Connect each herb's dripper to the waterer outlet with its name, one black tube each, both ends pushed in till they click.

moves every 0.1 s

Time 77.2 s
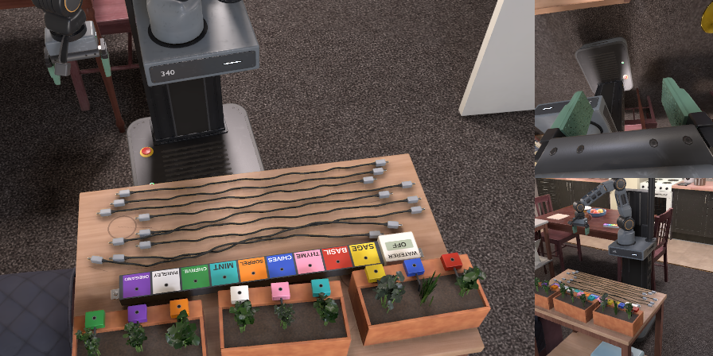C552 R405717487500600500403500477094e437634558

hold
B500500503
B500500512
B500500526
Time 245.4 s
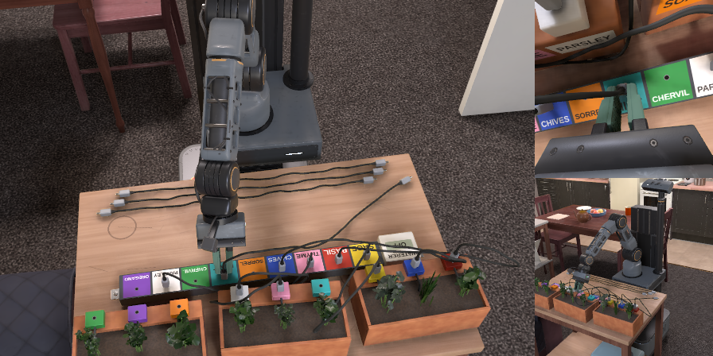C552 R480770399504585447400501494012e484682497

R500498500500500500500
R500499500
R500500500
hold
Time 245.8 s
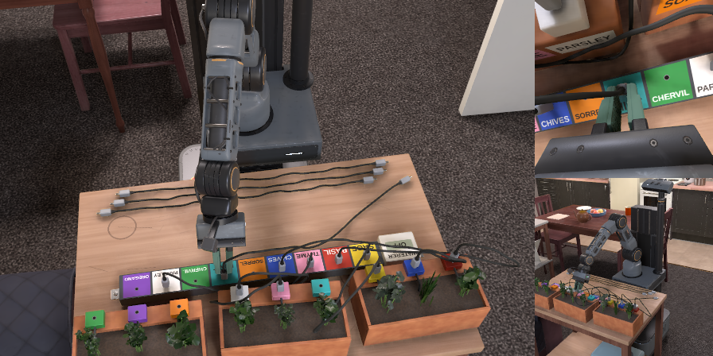C552 R480770399504585447400501494012e484682497

hold
hold
hold
hold
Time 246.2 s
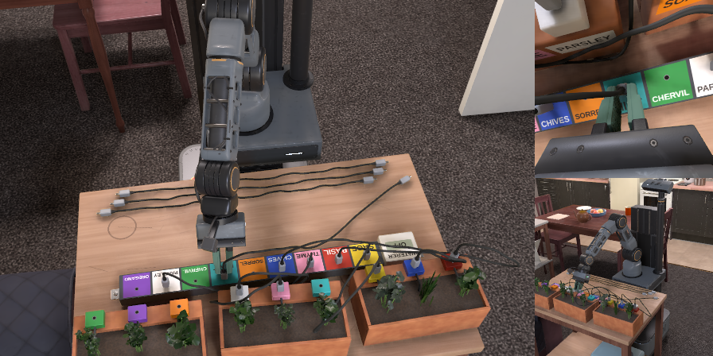C552 R480770399504585447400501494012e484682497

hold
hold
hold
hold
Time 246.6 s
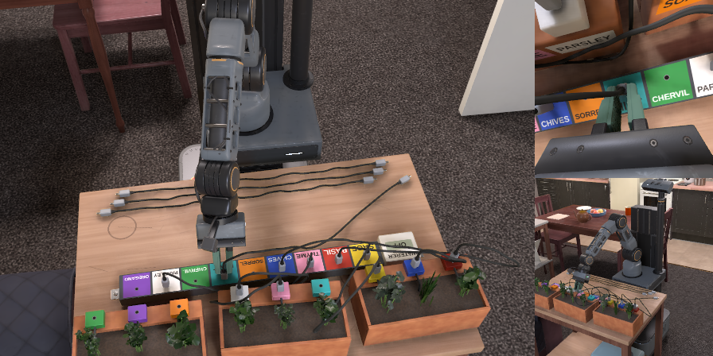C552 R480770399504585447400501494012e484682497

hold
hold
hold
hold
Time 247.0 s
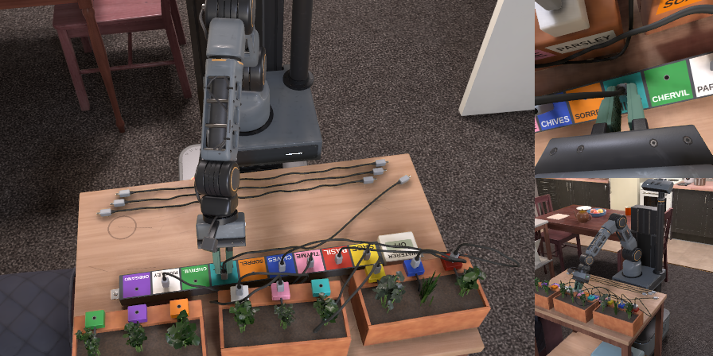C552 R480770399504585447400501494012e484682497

hold
hold
hold
hold
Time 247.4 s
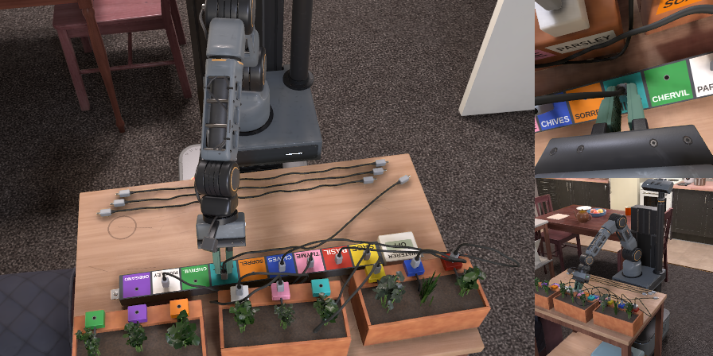C552 R480770399504585447400501494012e484682497

hold
R500500500500500500512
hold
hold
hold
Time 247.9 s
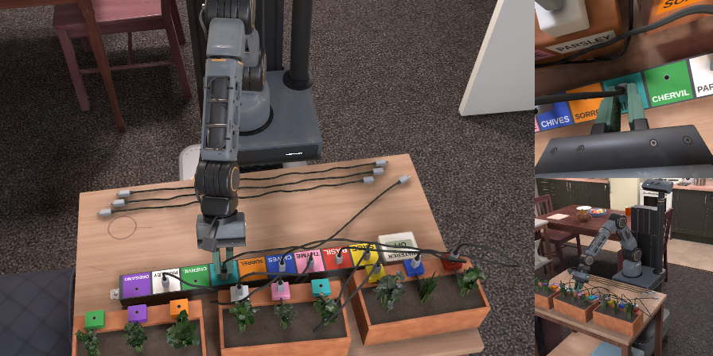C552 R480770399504585447400501494013e484682497

hold
hold
R500497501
R500489504
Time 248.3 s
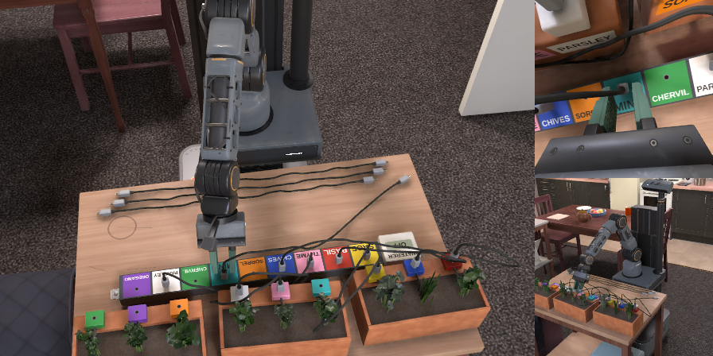C552 R480770399504585447400501494024e484682497

R500480508
R501472512501501499500
R503465515504502498500
R506458518507504496500
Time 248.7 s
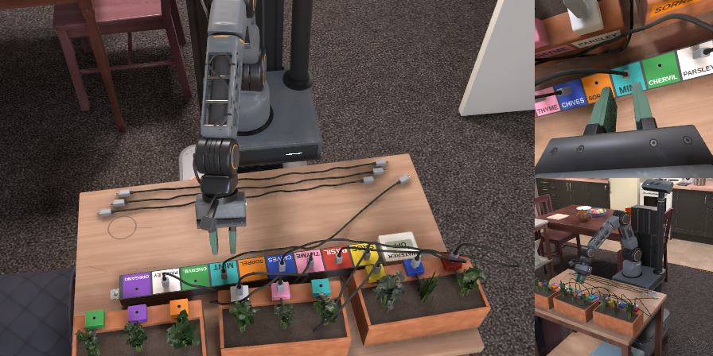C552 R481757405504586450400503496024e485679506

R510456520511506495500
R514458522514508493500
R520463523516509492500
R526468524516509492500
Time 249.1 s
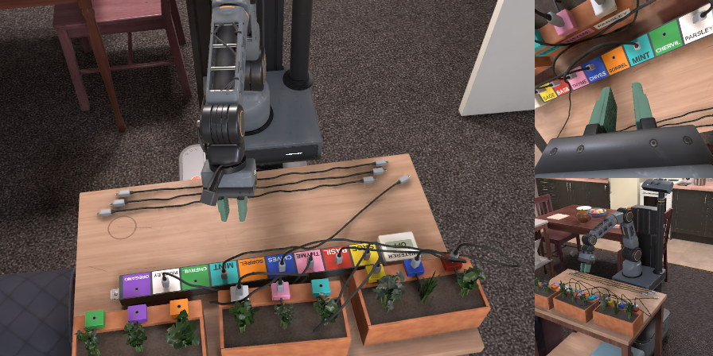C552 R488740414508594466401512510024e486676513

R532474524517509492500
R537482524517509492500
R541491522517509491500
R543497521516508491500
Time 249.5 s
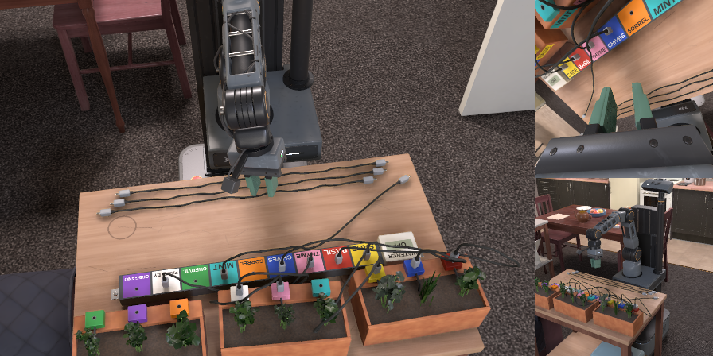C552 R503733423516598487405519526024e488676515

R544502520516508492500
R545504520517509492500
R544505520517509491500
R544507520517509491500
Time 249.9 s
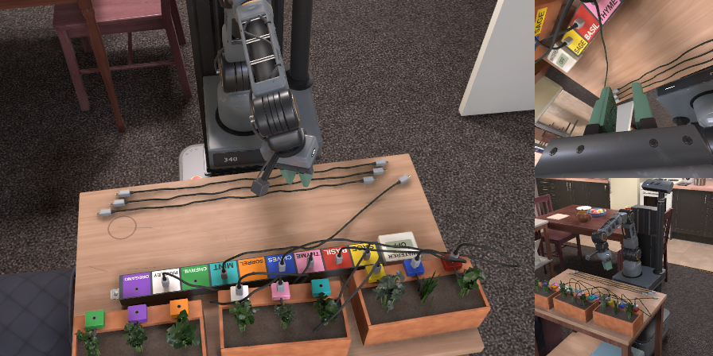C552 R521735432527596507412522542024e491677512

R544508520516509491500
R544509519516509492500
R544510519516509491500
R544512520517509491500
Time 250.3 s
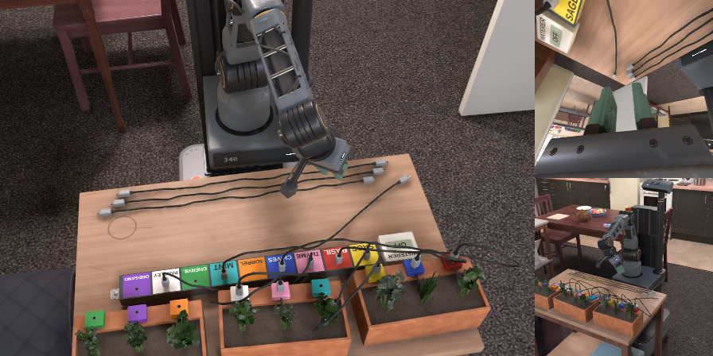C552 R539739440540589523421520558024e494678508

R543513520517509491500
R542514519516509492500
R542516519516509492500
R542517520516509491500
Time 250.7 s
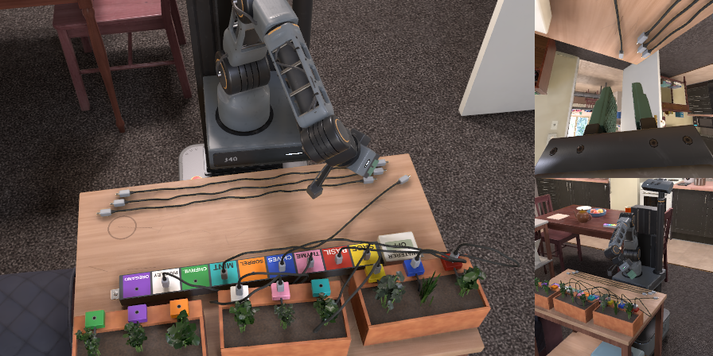C552 R557744448553577536431514571024e498680505

R542520519517509491500
R540522519517509491500
R538526518515509492500
R535528518513508493500
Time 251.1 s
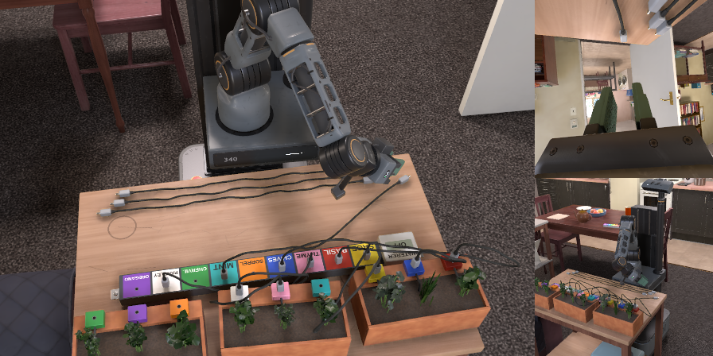C552 R573754456566561544442504581024e504683500

R531530516510506495500
R524529512506504497500
R517525509
R511519506
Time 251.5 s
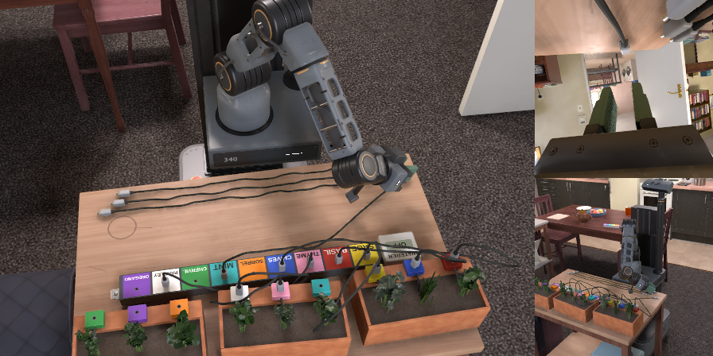C552 R582765461570555546445500584024e510687496

R506513503
R502506501
hold
hold
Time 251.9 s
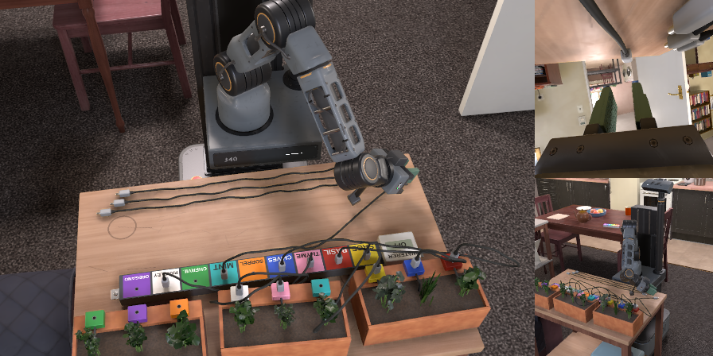C552 R583767461570555546446500584024e511688495

R500504502
R499509505500500499500
R499513506
R499514506
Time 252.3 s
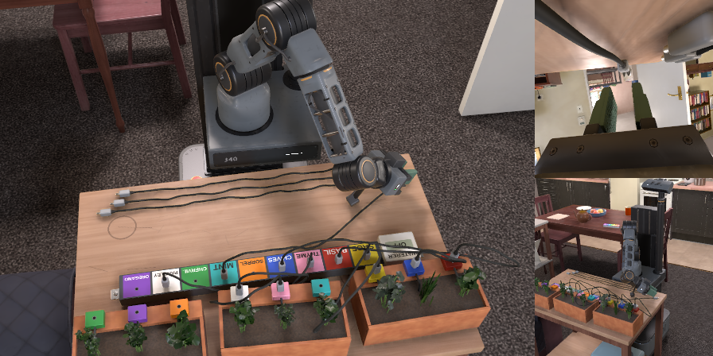C552 R583771463571554546446500584024e512688494

R500513504
R500512503
R500510502
R500509501
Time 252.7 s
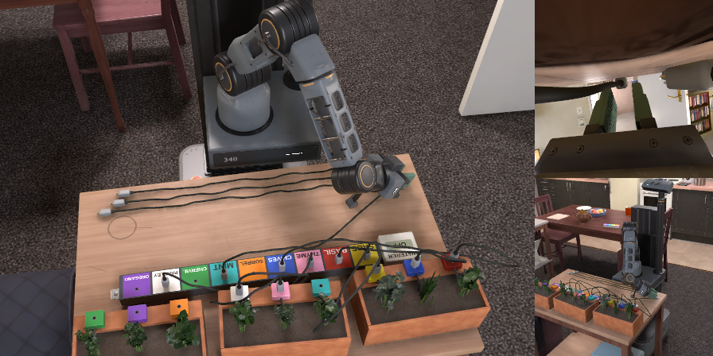C552 R583776464571554546446500584024e513690493

R500507500
R500506500
R499504500
hold
hold
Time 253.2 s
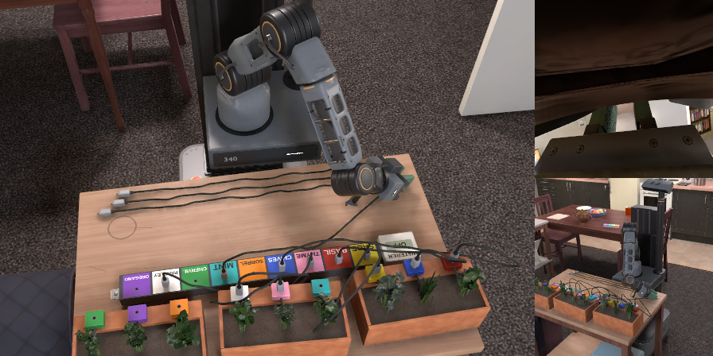C552 R583777464571554546446500584024e514691492

R500502500500500500476
hold
hold
hold
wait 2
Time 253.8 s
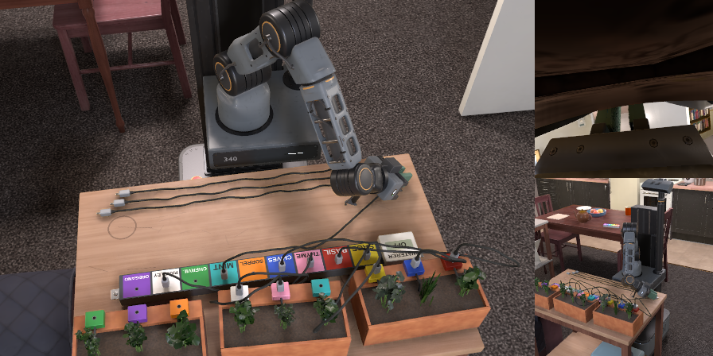C552 R583777465571554546445500584013e514691492

hold
hold
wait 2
R498496497
R496488496
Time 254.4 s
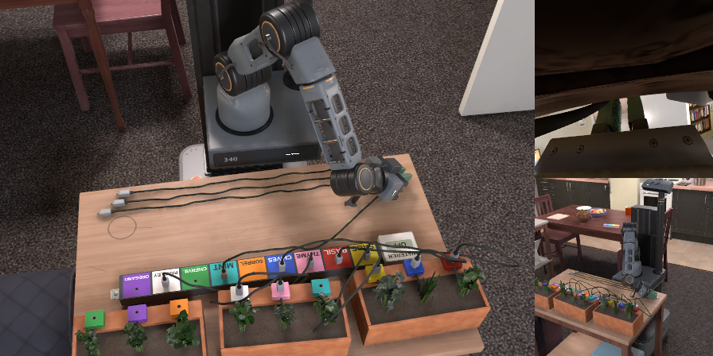C552 R582776464571554546446500584012e513690492

R493477494499500501500
R490470492497498502500
R487464489492495503500
R485461487488493504500
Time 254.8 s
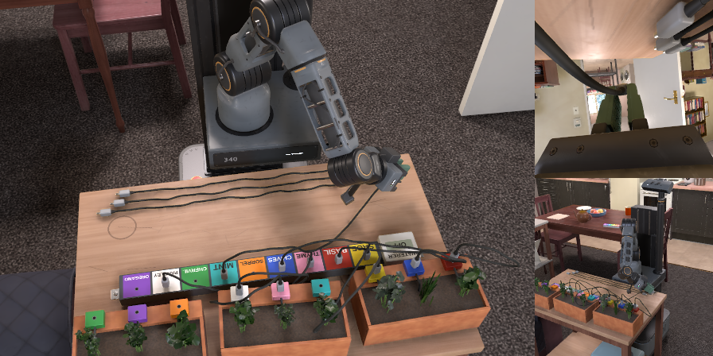C552 R578763460567560544442505581012e509686497

R484461485486491506500
R483465483485490506500
R483467481484490506500
R482468480483490506500
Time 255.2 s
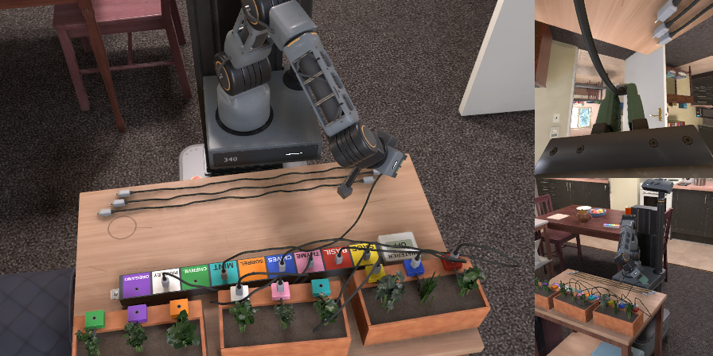C552 R571748453556574538430517570012e504682503

R481470479483490507500
R481472478484490507500
R480474476484490506500
R479476475484490506500
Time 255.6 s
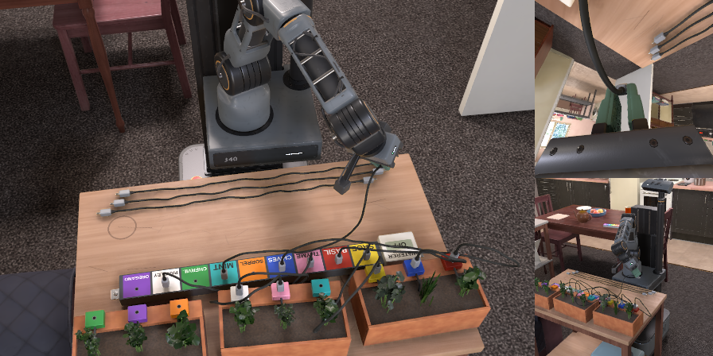C552 R562737443543586526419524554012e502680504

R479478474484490506500
R479479474484490506500
R478481473484490506500
R476482472483490507500
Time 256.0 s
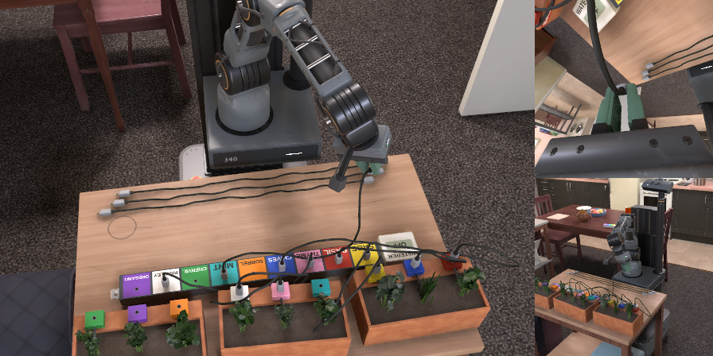C552 R553728432533594511410527535012e500681504

R476485472483490507500
R476487471483490506500
R476489470484490506500
R475492470484490506500
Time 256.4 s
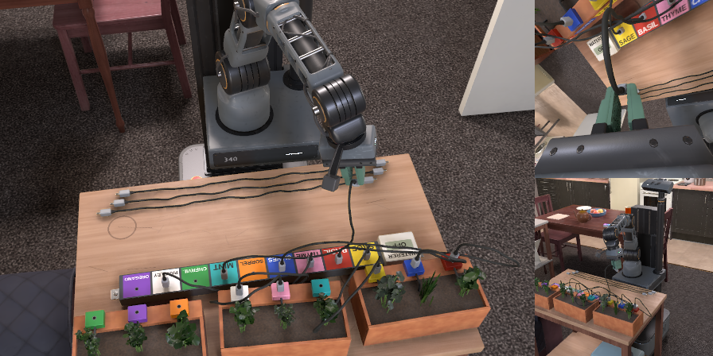C552 R543723420524597492404525515012e499681503

R474495469483491506500
R475497470483491506500
R476502469484490507500
R478507468484490507500
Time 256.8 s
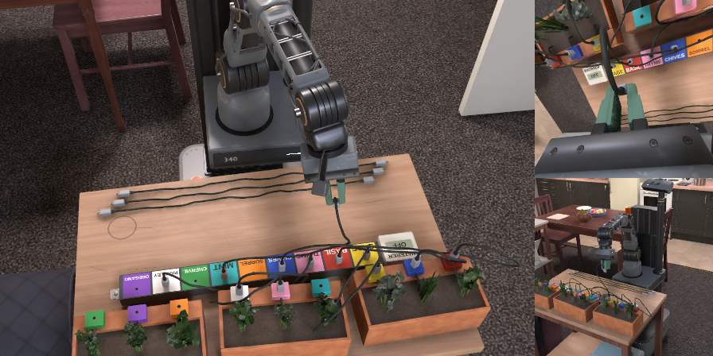C552 R534722409518595475402518499012e497681502

R481514467483490506500
R485519469483490506500
R490526470485491506500
R493531471486492505500
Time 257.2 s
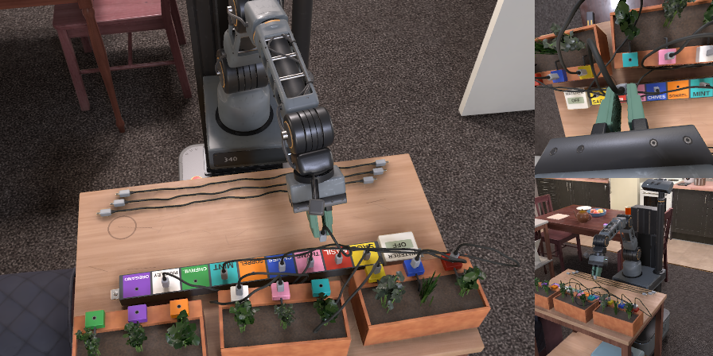C552 R527731394514588454402505480012e496682499

R497531475490495503500
R500528481494497502500
R502523486
R502517491
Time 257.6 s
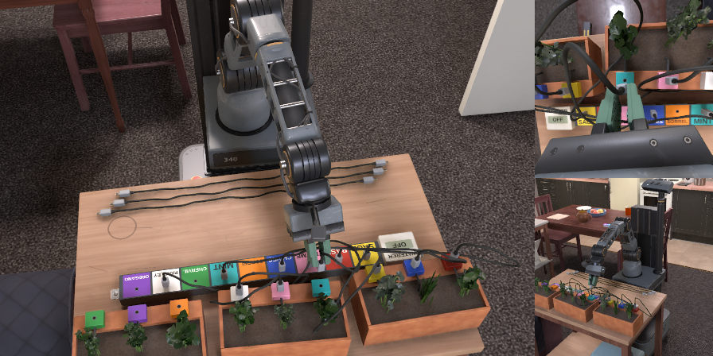C552 R526742386514584448403501475012e497685494

R502508496
R501503499
hold
hold
R501505499
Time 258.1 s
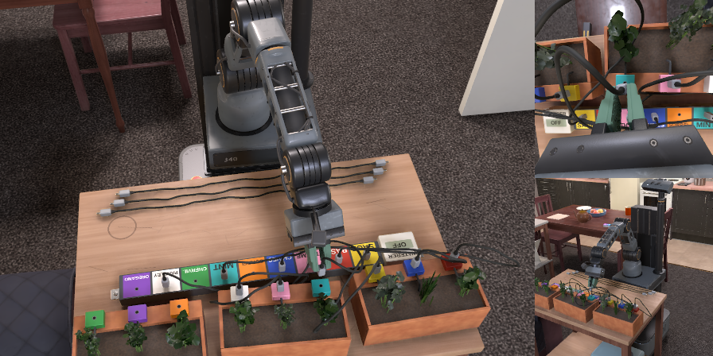C552 R527744386514584448403501475012e498686492

R501510498500499500500
R501514497
R501513498500499500500
R501511499
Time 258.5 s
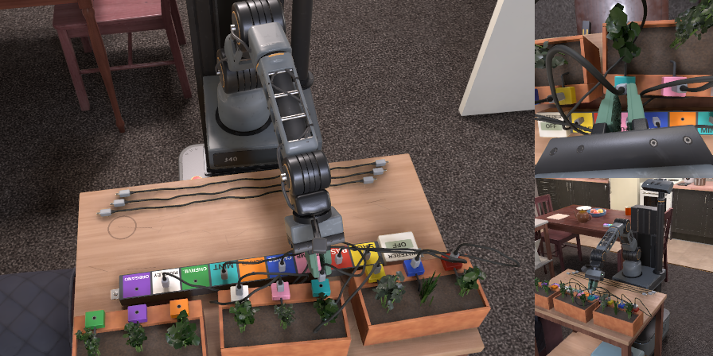C552 R527748385515585449403501474012e498687491

R500508499
R500505500
R500505500
R500505500
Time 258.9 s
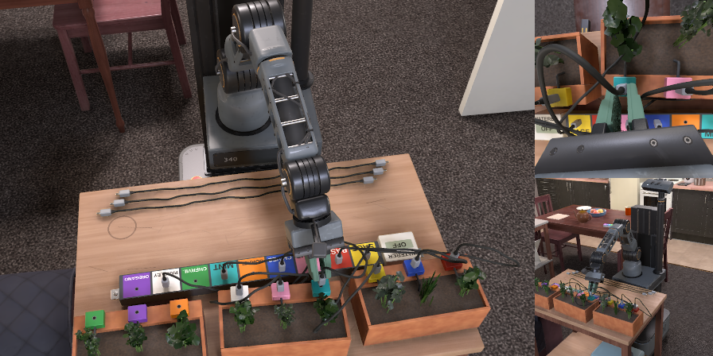C552 R527751385515584449403501474012e498687490

R500506500
R500506500501500500500
R500507500502500500500
R500508501
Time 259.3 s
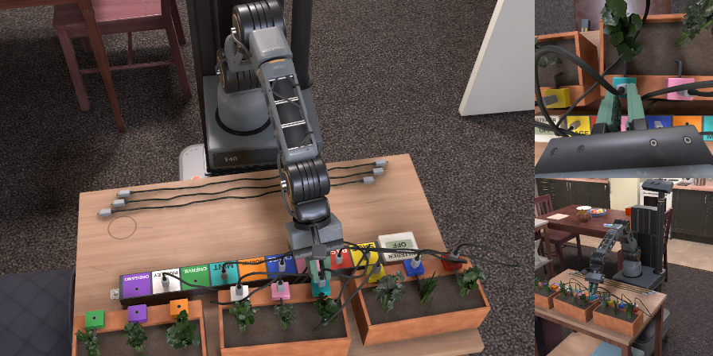C552 R527752385515584449403501474012e498688489

R500509501502500501500
R500510501503500501500
R500511501
R500510501
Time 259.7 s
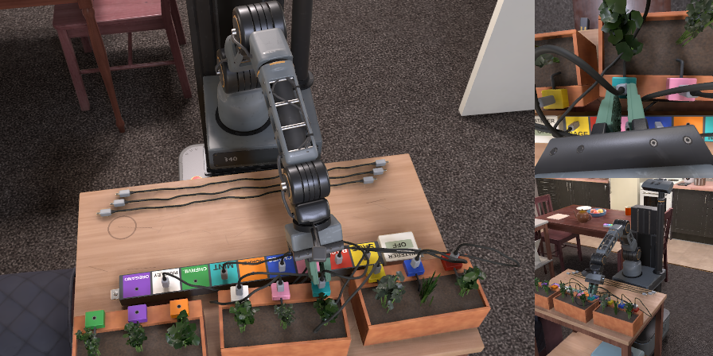C552 R527754385515585449403501474012e498688489

hold
R500509501503500501500
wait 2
R500505501502500500500
R500502500501500500500
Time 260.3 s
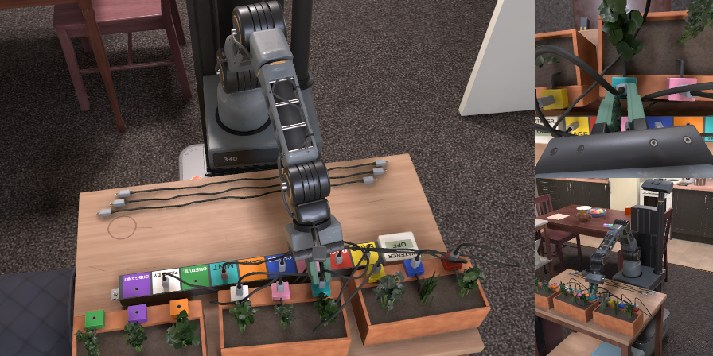C552 R527754385515585449403501474012e498688489

R500500500
R500499500500500500500
hold
R500500500
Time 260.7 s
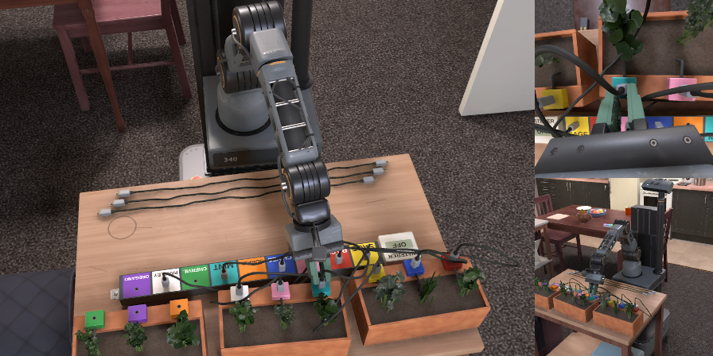C552 R527754385515585449403501474012e498688489

hold
hold
R500500500500500500512
hold
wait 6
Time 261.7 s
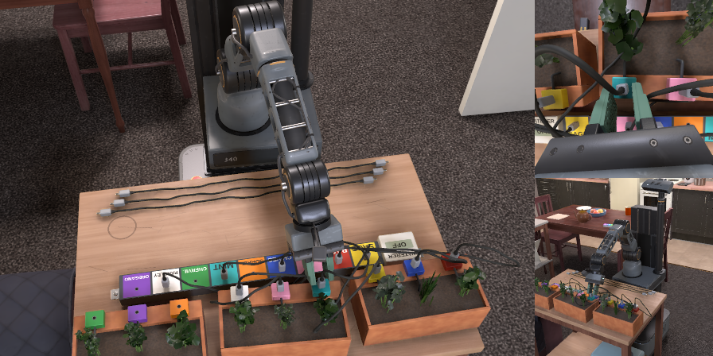C552 R527754385515585449403501474024e498688489

R499496502
R498489506
R496480511
R493473515501499501500
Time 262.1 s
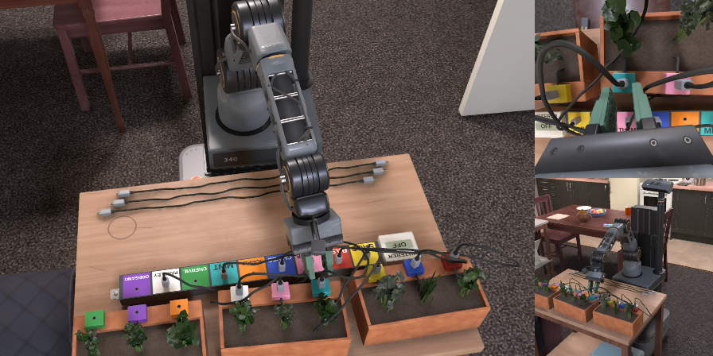C552 R527749387515585449403501474024e498686492

R489468520502497504500
R486463523504494507500
R482462524506491511500
R478465523507489513500
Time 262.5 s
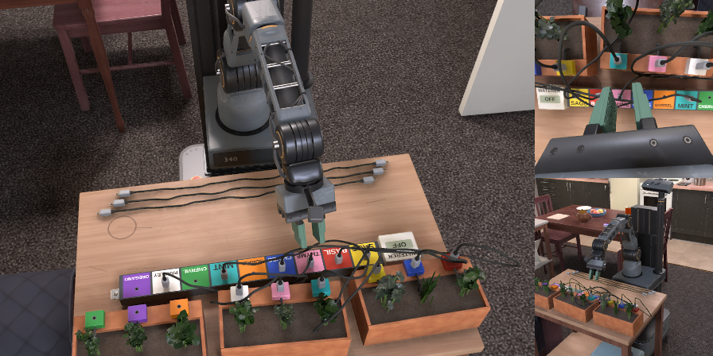C552 R521735396511588454406494466024e495681501

R475471523507488514500
R471476523507488515500
R468481522508488515500
R465486520508488515500
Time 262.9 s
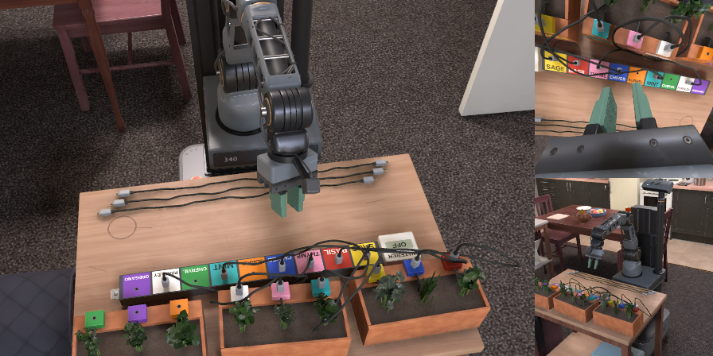C552 R511725404501593463414481452024e492678507

R462491518508488515500
R460496518507488515500
R460500517507487515500
R460502516508487515500
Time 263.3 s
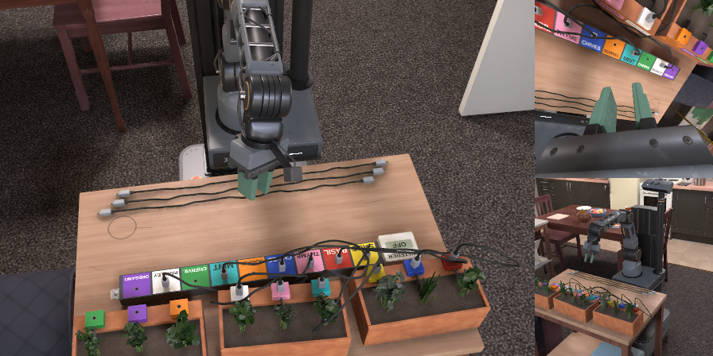C552 R496722412487595472429471435024e490677511

R460505515508488515500
R460507515507489514500
R460508516507488514500
R460509516507488515500
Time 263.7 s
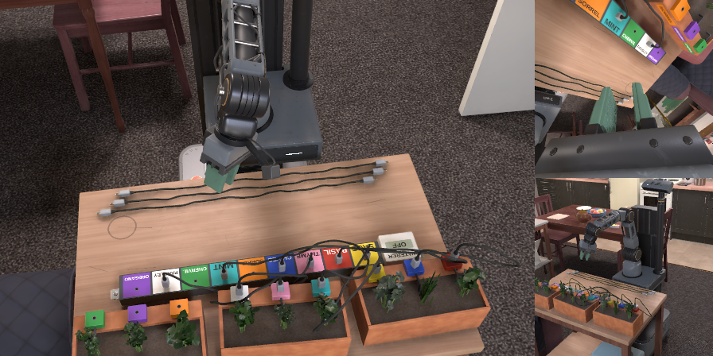C552 R477724420470593479452466419024e488676515

R461511516508488515500
R462512515507488515500
R462514515507488515500
R462515515507488515500
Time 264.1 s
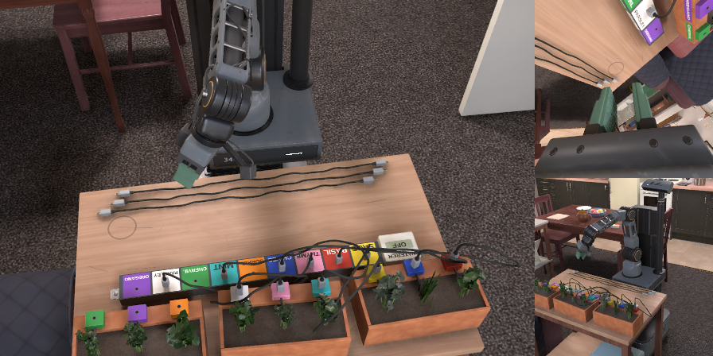C552 R461729426454587481474467409024e487675520

R463517515507488515500
R464517515507488515500
R464519516507488515500
R464520515507489514500
